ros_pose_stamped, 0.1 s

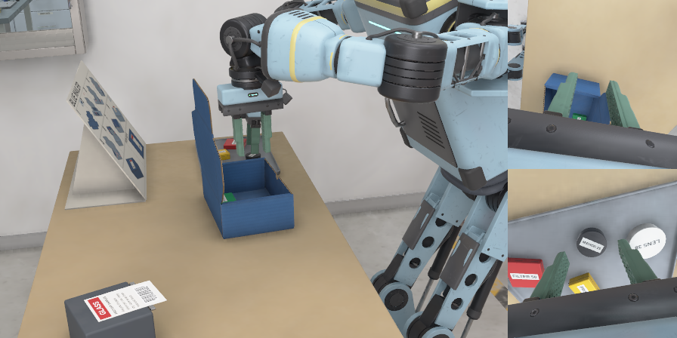R 386 -315 846, 9 -1 -100, 10 100 0, 65. L 514 231 1038, -1 0 -100, 100 0 -1, 39. Base. Camera 809 1463 1487, -22 -91 -36, -97 25 -5
right_pose: {position: {x: 0.3857, y: -0.3148, z: 0.8464}, orientation: {x: 0.050, y: 0.998, z: -0.004, w: 0.043}}
right_gripper: {position: 0.0647}
left_pose: {position: {x: 0.5143, y: 0.2310, z: 1.0380}, orientation: {x: -0.707, y: -0.707, z: 0.002, w: 0.005}}
left_gripper: {position: 0.0391}
base: {forward: 0.0000, left: 0.0000, turn_left: 0.000}

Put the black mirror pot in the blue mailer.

right_pose: {position: {x: 0.3856, y: -0.3147, z: 0.8292}, orientation: {x: 0.050, y: 0.998, z: -0.004, w: 0.043}}
left_pose: {position: {x: 0.5143, y: 0.2310, z: 1.0382}, orientation: {x: -0.707, y: -0.707, z: 0.002, w: 0.005}}
base: {forward: 0.0002, left: -0.0002, turn_left: 0.000}
